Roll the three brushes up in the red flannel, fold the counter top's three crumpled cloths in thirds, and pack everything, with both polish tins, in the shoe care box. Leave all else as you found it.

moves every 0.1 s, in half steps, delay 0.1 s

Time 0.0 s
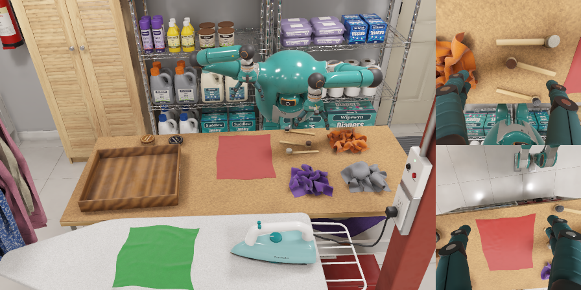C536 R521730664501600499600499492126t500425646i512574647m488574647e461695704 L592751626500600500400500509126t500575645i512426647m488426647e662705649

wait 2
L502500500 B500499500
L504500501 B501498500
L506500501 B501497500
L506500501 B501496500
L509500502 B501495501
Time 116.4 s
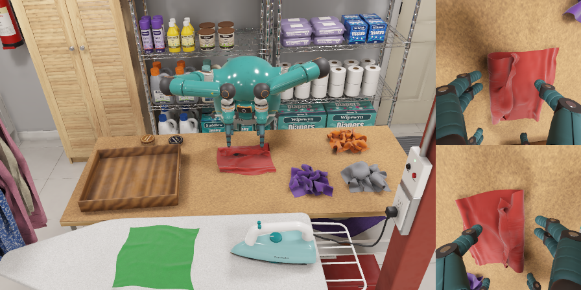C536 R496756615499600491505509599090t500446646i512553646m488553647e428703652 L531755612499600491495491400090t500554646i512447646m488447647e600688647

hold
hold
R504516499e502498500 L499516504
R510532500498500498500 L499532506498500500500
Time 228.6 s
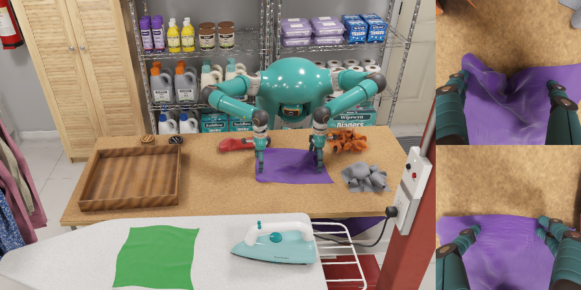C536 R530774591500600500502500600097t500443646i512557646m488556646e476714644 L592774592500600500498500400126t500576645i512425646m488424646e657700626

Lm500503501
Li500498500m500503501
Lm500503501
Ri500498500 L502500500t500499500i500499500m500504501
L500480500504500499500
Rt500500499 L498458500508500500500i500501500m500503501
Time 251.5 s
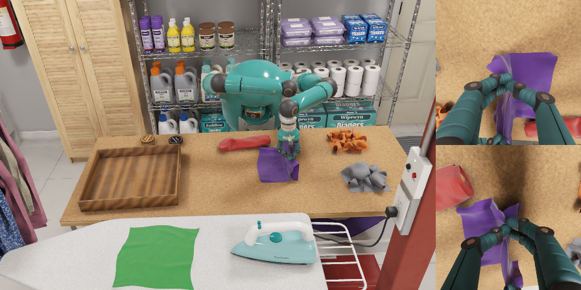C536 R562751612509600499599491491000t500495642i512505644m488506645e484694633 L553750570509600499401509509000t500503641i512499642m488492646e600701623

R462496504500500492500 L464496503498500490500
R464500503500500490500 L464500503500500488500
R464502503499500486500 L462504504499500486500
R462506504498500482500e427504505 L462508504499500484500
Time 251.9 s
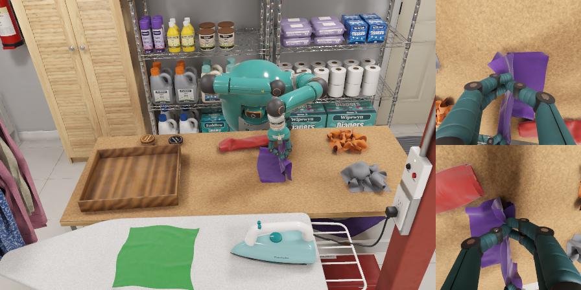C536 R555751612516599499598484491000t500495642i512505644m488506645e471695632 L546750570516599499402516510000t500503641i512499642m488492646e589701623

R462512504498500482500 L462510502498500482500
R462516504498500482500 L462514502498500480500
R464520501498500482500 L460520504496500480500
R462524504498500482500 L462524504498500482500
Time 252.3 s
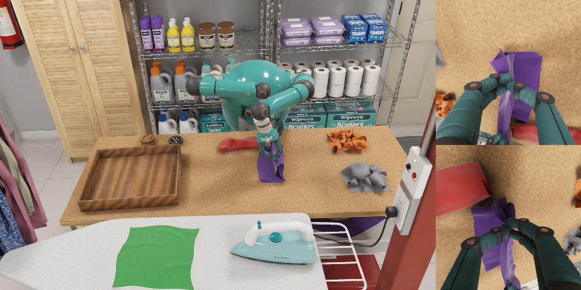C536 R547753613529596497595470491000t500495642i512505644m488506645e455698634 L538753571530595497405530509000t500503641i512499642m488492646e573704624

R462526504498500482500 L462526502498500482500
R470522504499500486500 L470522502499500486500
L484512503
L498502500500500498500
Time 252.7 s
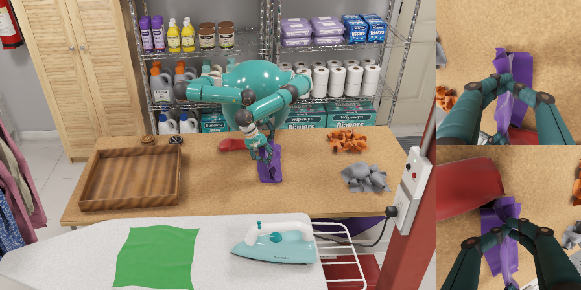C536 R540758614540591496591460492000t500495642i512504644m488506645e444703636 L531758572540591497409541509000t500503641i512499642m488492646e560710626

hold
hold
hold
hold
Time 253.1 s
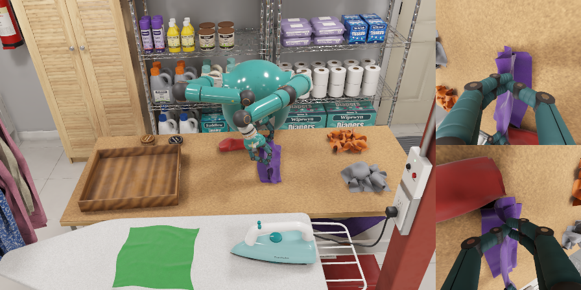C536 R540758614540592496591460492000t500495642i512504644m488506645e444703636 L531757572541591496409541509000t500503641i512499642m488492646e560710627

R500500500
hold
R498502500500500498500 L500502500
R488510500499500496500 L492510502496502499500
R478518503499500496500 L482520502493504495500
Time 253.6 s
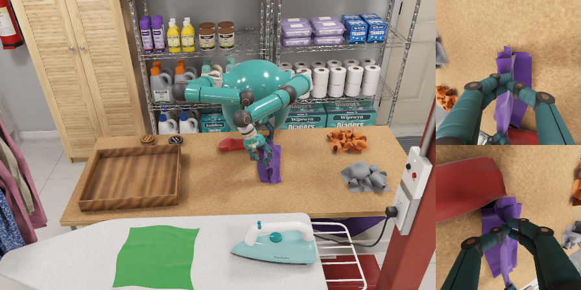C536 R539759614542591496590458492000t500495642i512504644m488506645e442704636 L530759572541591494410542509000t500503641i512499642m488492646e560710626

R474522503499500494500e470510512 L478524503492504493500
R476522503501500494500 L478524503493502495500
R480522504501500494500 L482522502493502495500
R484522501499500494500 L484522501493504495500
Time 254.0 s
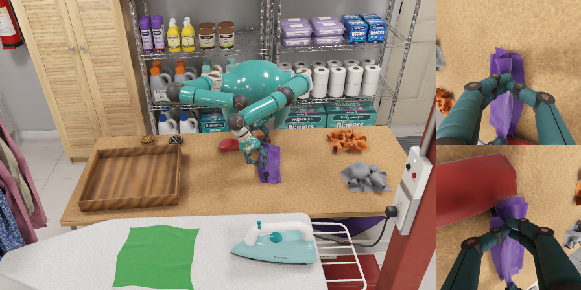C536 R534764614545589496589455492000t500495642i512504644m488506645e436706638 L526763572545589489411546508000t500503641i512499642m488492646e557713627

R486520501499500494500 L486522501493504495500
R486520503501500494500 L490520502495502495500
R488520502501500494500 L490520502497502495500
R490518500499500494500 L490520500497502495500
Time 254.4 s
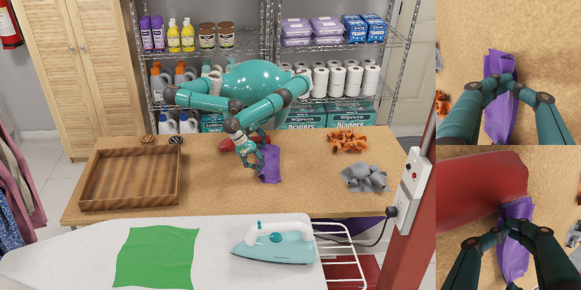C536 R532768615549587496586450492000t500495642i512504644m488506645e431710640 L524768572548586485413549508000t500503641i512499642m488492646e554715628

R492520502499500494500 L492520502494502493500
R494518501499500494500 L494518501495502495500
R498510500 L498510500497502496500
hold
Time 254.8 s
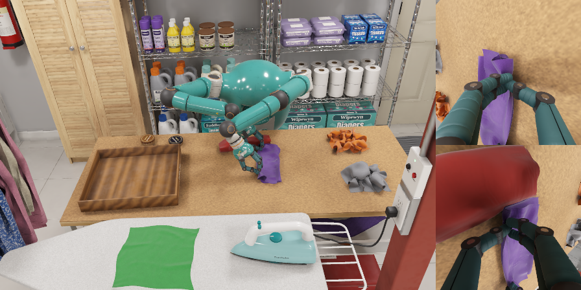C536 R530771615553585495584447492000t500495643i512504644m488506645e429713641 L523772572551584481416553508000t500503641i512499642m488492646e552717629

R500500500
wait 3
R500498500t500516491 L500498500m500516493
R500496500t500510495i500493497m500491496 L500496500t500492496i500504499m500511495
R498494500t500496501i500505501m500503500 L498494500t500506501i500492502m500499499
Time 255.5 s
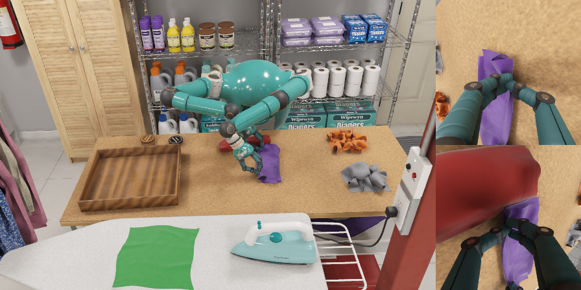C536 R530771615553585495585447492000t500495643i512504644m488506645e429713641 L523771572551584481416553508000t500503642i512499643m488492646e552717629

R498494500t500491502i500509502m500507501 L498494500t500511504i500488504m500495501
Rt500481503i500518502m500516501 L498494500t500521504i500484503m500485501
R500496500t500489503i500509502m500508502 L498494500t500512504i500491503m500492502
R498494500t500488501i500512501m500511501 L498494500t500513501i500487501m500488500
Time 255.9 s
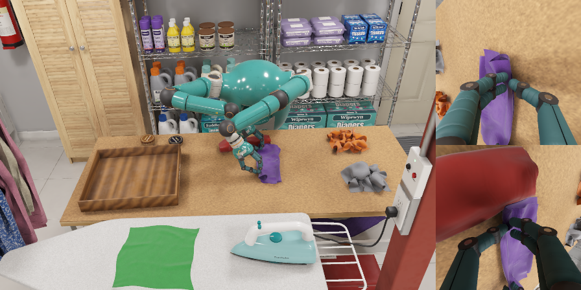C536 R530770615553585495585447492019t500481645i512517646m488517646e428712642 L522770573551584481416553508018t500519645i512485646m488483647e551717629

R498490498500500502500t500491500i500509500m500509500 L500492500500500502500t500509500i500489500m500491500
R500478500502500508500t500493500 L502480500500500508500t500507500
R502464500501500514500m500505500e523464495 L504466501501500514500t500504500
R504460499502500518500i500502500 L507460503502500518500
